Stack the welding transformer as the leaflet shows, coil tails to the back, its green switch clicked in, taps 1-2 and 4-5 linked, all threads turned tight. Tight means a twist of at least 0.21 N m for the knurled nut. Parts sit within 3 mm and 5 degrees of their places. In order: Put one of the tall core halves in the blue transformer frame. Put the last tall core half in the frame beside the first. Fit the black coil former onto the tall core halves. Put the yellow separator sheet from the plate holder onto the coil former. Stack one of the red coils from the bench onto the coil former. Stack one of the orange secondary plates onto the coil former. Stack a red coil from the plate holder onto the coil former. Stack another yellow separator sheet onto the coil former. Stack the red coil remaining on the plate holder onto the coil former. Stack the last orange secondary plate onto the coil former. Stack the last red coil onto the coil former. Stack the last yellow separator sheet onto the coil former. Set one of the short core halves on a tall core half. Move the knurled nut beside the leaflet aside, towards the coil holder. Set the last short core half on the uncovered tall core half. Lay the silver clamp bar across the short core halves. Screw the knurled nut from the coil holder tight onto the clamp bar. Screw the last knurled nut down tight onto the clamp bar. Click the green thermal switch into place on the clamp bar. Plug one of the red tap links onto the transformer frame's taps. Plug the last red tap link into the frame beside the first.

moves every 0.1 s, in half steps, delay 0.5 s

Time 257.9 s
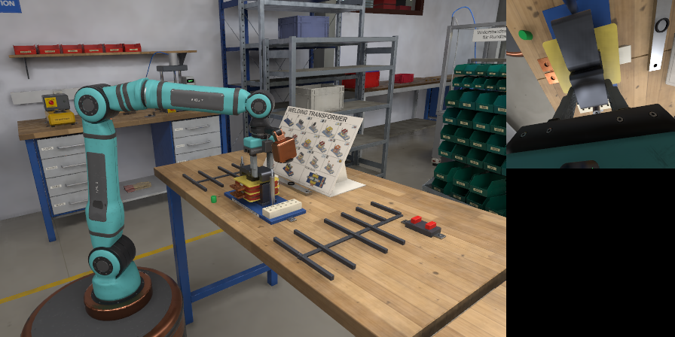C518 R506598529500600500583500555050

hold
hold
R498500500500500500510
hold
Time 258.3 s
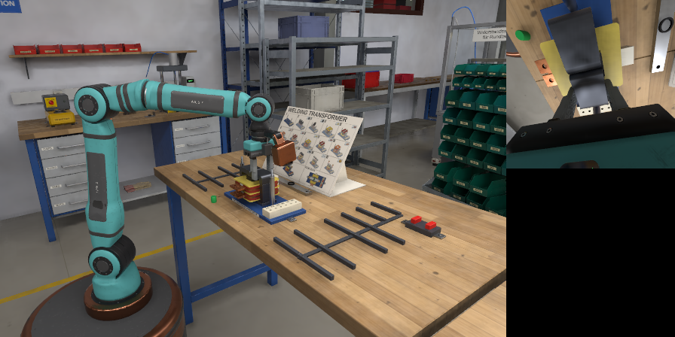C518 R506600529500600500583500555050

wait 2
R496486499
R496464499
R509440514
R530426544500502500500
R556444578500502500486
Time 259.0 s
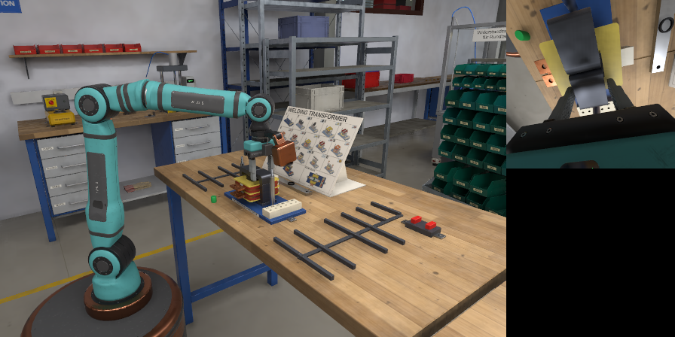C518 R506600529500600500583500555060

R577482608
R589524623500502500500
R593554629
R587574622
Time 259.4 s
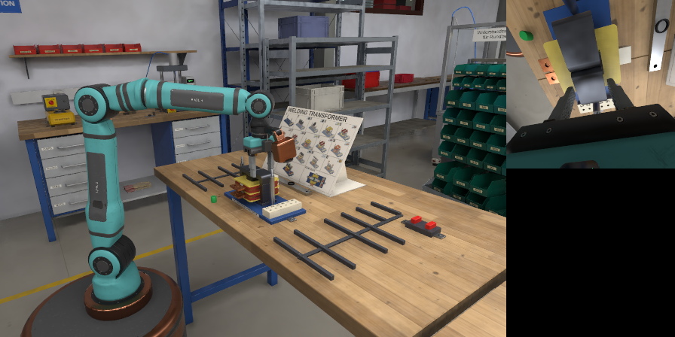C518 R507594530500600500583500555060

R578590610
R558592585502502500500
R535582554
R516556525
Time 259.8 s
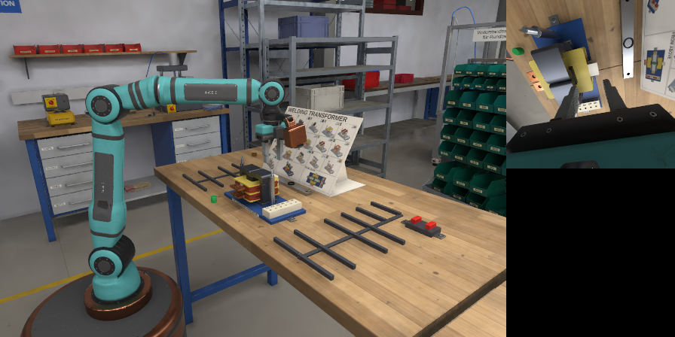C518 R520592548500600500584500554046

R504530509
R498510502
hold
hold
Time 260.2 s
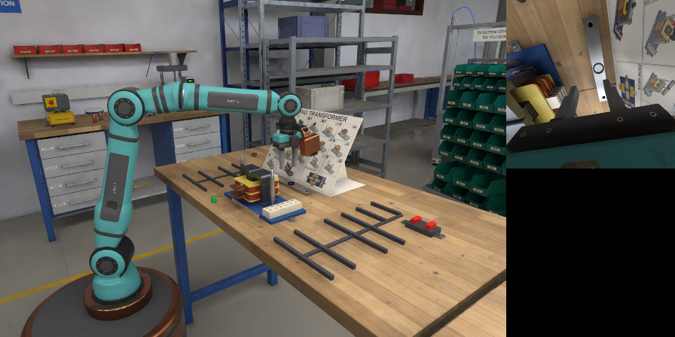C518 R533607566499600500584501554046

hold
R498514498
R498530498
R498546498
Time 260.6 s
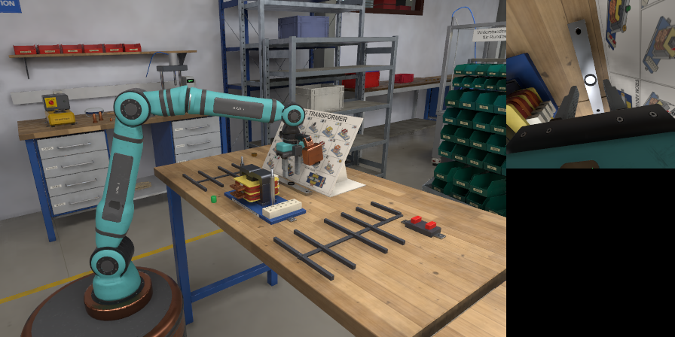C518 R535612568499600500585500553046

R498550500
R498542500
R498528500
R498514498
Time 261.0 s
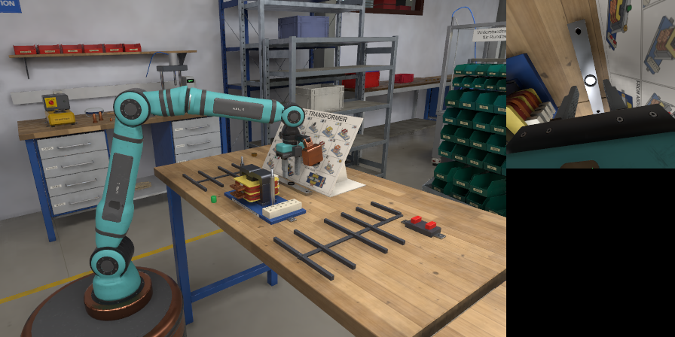C518 R535615568500600500585500553046

hold
hold
hold
R496498501500500500460
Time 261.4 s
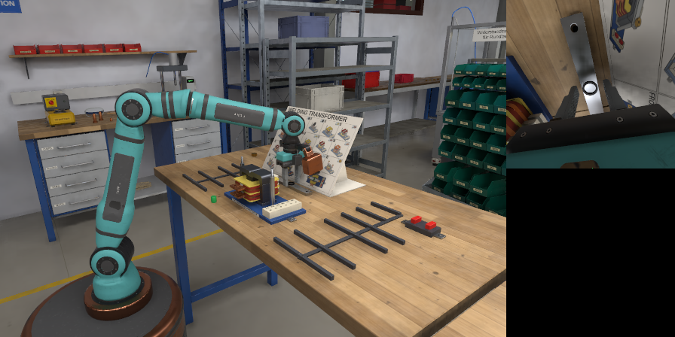C518 R535622568499600500585500553046

R496498501500500500460
R496498501500500500460
R498496500500500500490
R498486500498500500490
R498470500498500500490
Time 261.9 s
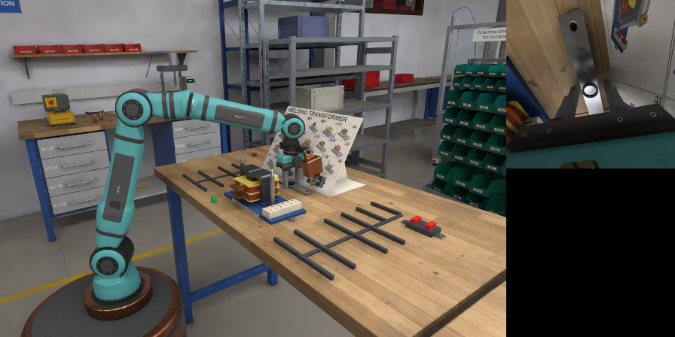C518 R535623568500600500585500553046

R498452500
R498442498
R496446499
hold
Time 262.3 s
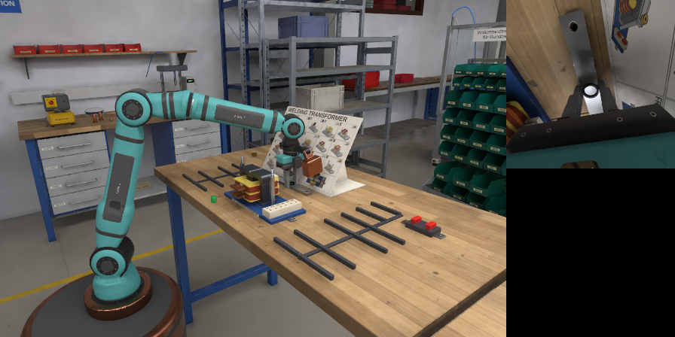C518 R535623568500600500585500553030

R496480501
R498490500
hold
hold
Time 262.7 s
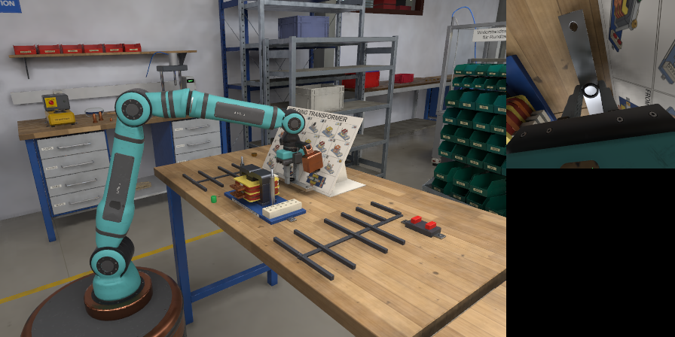C518 R535617568499600499585501553030

R493472495
R485450489
R464418469
R443398449
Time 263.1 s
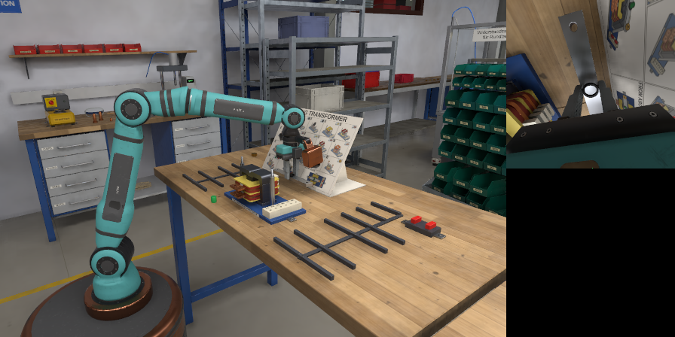C518 R535614568499600499585501553030

R423392429
R410394418500498500500
R404402411
R400408410500498500500
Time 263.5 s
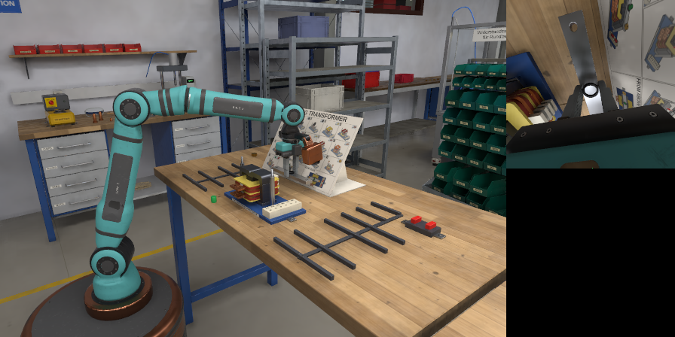C518 R533608566499600499585501553030

R399426408500498500500
R402448411
R428484434500498500500
R457514463
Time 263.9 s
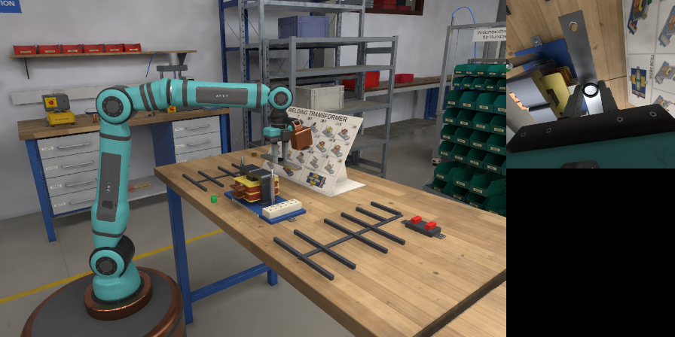C518 R519591553500600500584500554030

R482522486
hold
hold
hold
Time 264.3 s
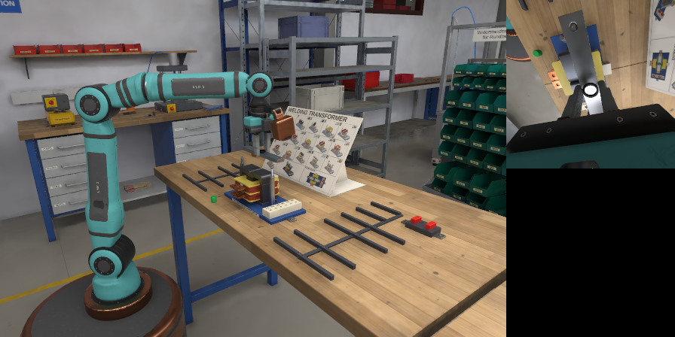C518 R504582538500600500584500555030

R498494500
hold
R498498500
R496502501
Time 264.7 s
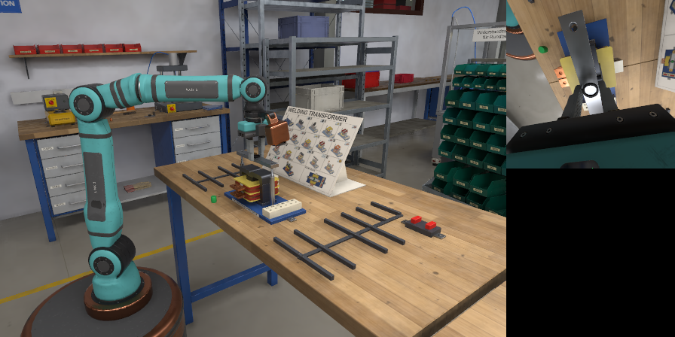C518 R502586536500600500583500555030

R496508501
R496510501
R498508500
hold
hold
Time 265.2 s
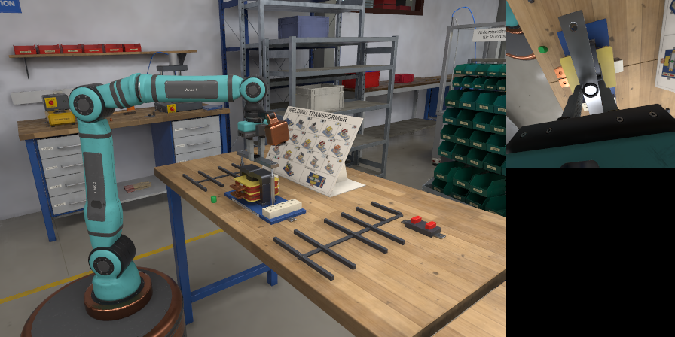C518 R502586537500600500583500555030

hold
R496504499
R496516499
R496524499
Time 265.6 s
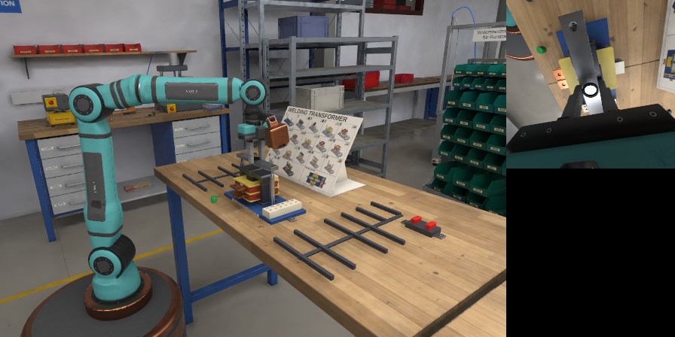C518 R502588537500600500583500555030

R498522500
R500512500
R502502500
R500496502
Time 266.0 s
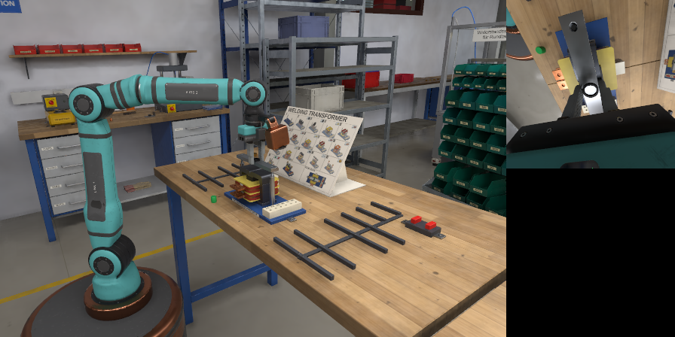C518 R502590537500600500583500555030

R497494505
R495494503
R492494502
R493494495
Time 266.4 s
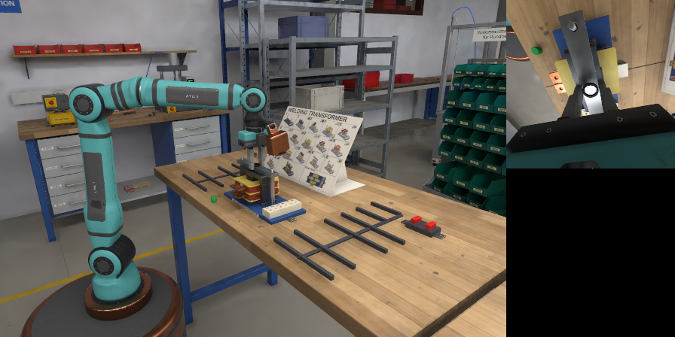C518 R502594537499600500583500555030

R496494493
R501494496
R503494497
R500496502
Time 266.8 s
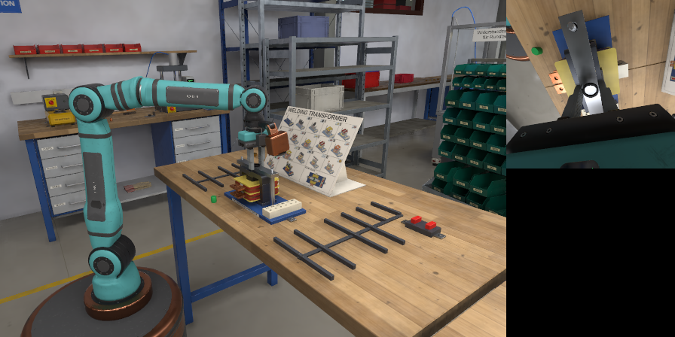C518 R502594537500600500583500555030

hold
R496496501
hold
hold
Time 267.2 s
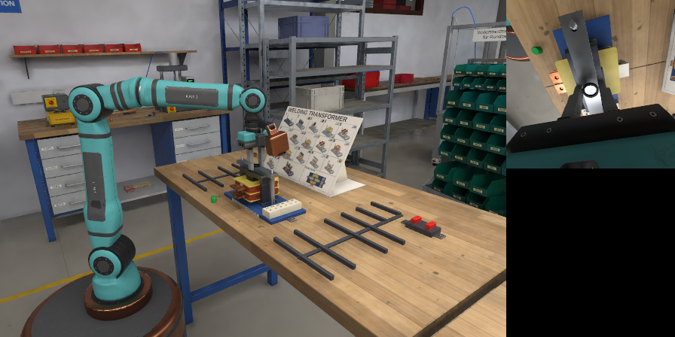C518 R502594536499600500583500555030

R496500501500500498510
hold
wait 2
R498488498
R498470500
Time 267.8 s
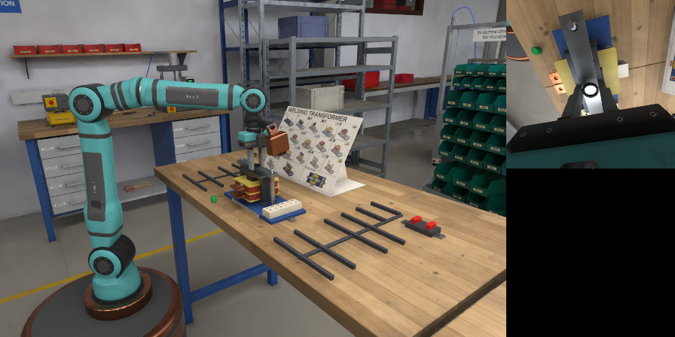C518 R502594537500600500583500555033

R498454511500482500500
R500448529500450500500
R502458545500420500505
R504472554500402500500
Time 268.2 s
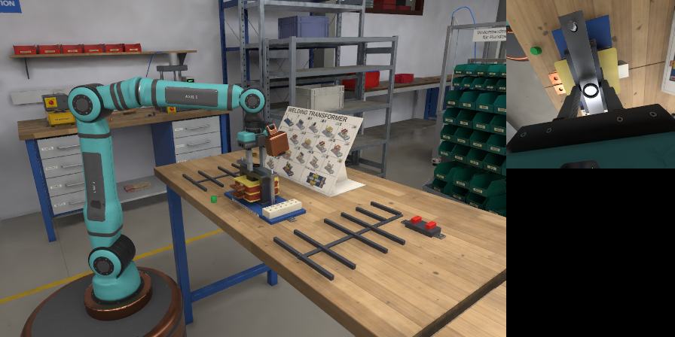C518 R502594537500600500583500555040

R503490559500394500500
R503500561500392500500
R503506561500392500500
R503510561500392500500
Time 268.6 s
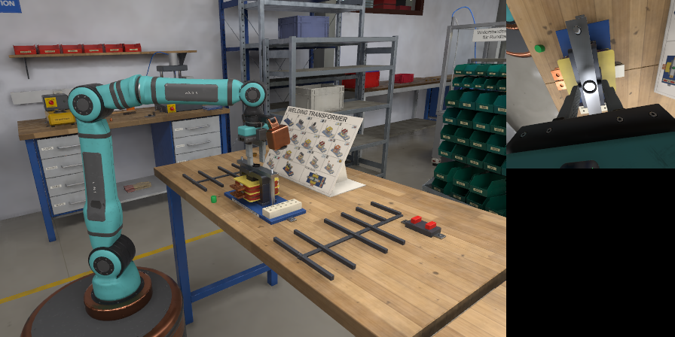C518 R502588539500600500574500568040

R503512561502392500500
R503514561502392500500
R503516561502392500500
R503518561500392500500
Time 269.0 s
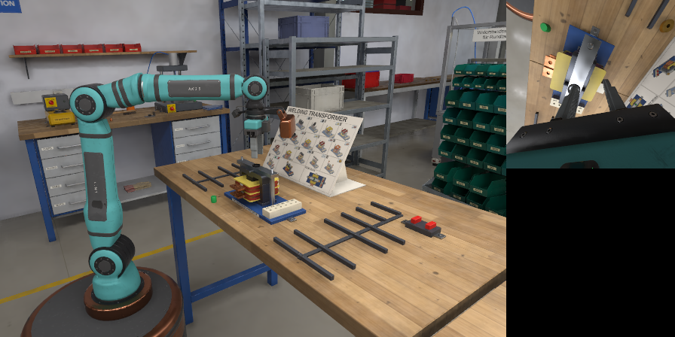C518 R503586549500600500520500598045

R503520561500392500500
R505520560500392500500
R505520560502392500500
R503518561502392502500
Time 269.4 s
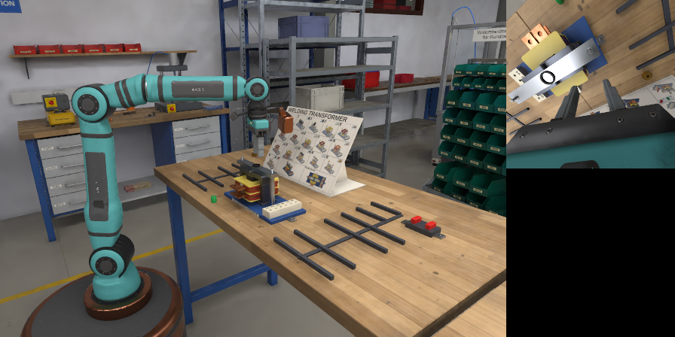C518 R504588560500600500458500591045

R503518561502392502500
R503518561500392500500
R503520561500392500500
R503520561500392500500
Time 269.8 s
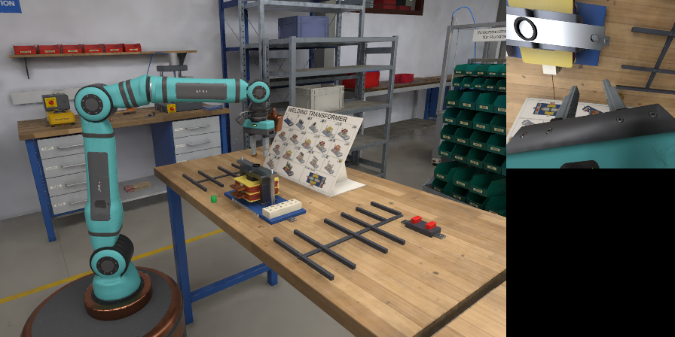C518 R505592570500600499412501547045

R503522561500392500500
R505524560500392500500
R505528560500392500500
R505530560500392502500
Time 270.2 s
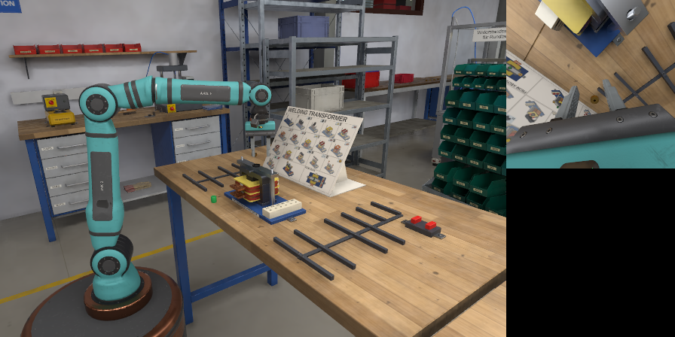C518 R506596580500600500401500485045

R503536561500392502500
R503544559502394502500
R501548551502410500500
R500548537502434500500
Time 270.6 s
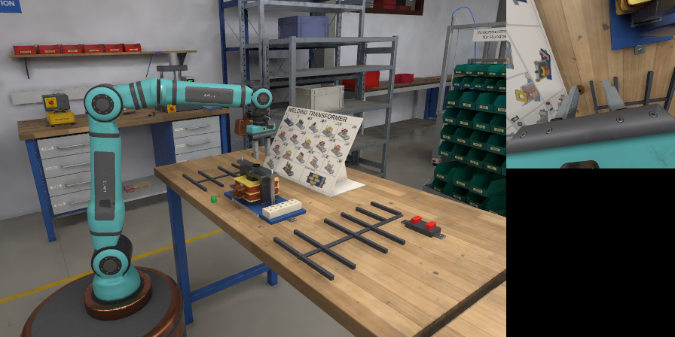C518 R507600591500600499430500428045

R499538521500462500500
hold
hold
hold
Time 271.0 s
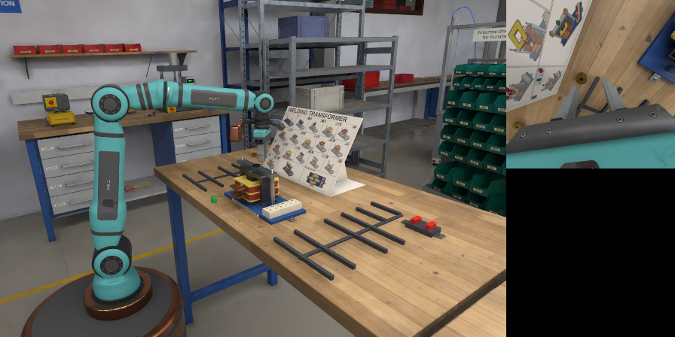C518 R509607601500600500486500401045

R498498500
hold
R498500500
R498512500
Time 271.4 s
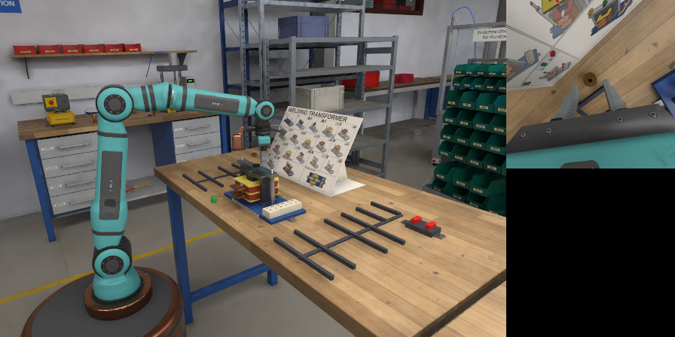C518 R509613605499600500509500400045

R496526501
R498540500
R498544498
R498536498
R496526499
hold
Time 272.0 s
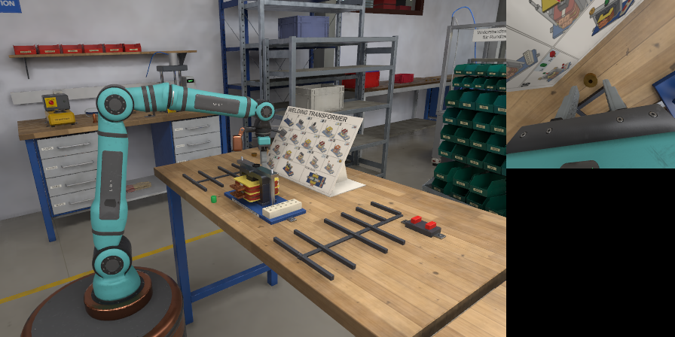C518 R509615605499600500509500400045

hold
R498498500
R498498500500498498460
R498498500500498498460
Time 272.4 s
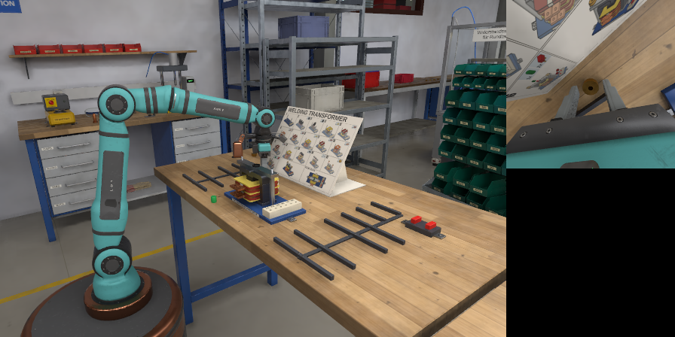C518 R509622605499600500509500400045

R498498500500500498460
R498498498500500500490
R498494498500500500490
R498478498500500500490
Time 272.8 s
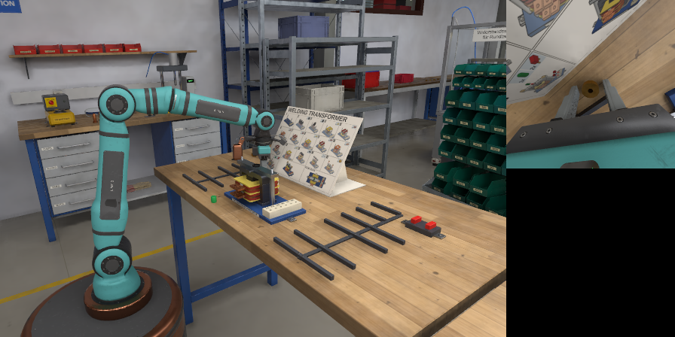C518 R509623605499600500509500400045

R496460501
R496448501
R498448500
R498464500
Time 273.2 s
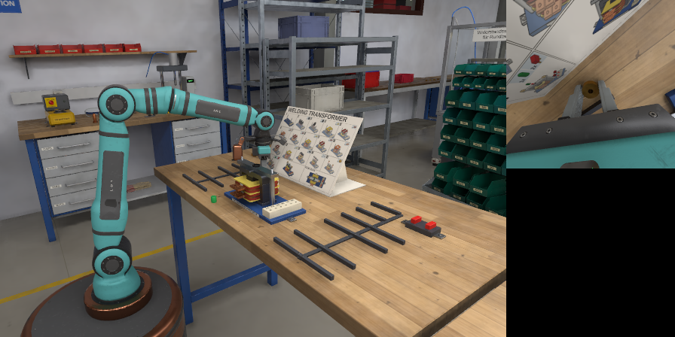C518 R509623605500600500510500400029

R498480500
hold
hold
hold
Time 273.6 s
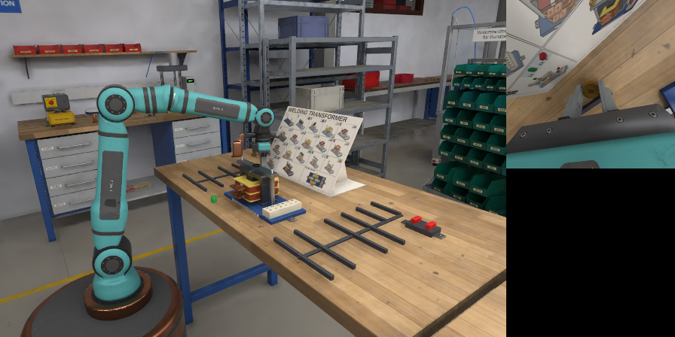C518 R509617605500600500510500400029

R497480495
R493460485500502500500
R483432461500506500500
R471414437500512500500
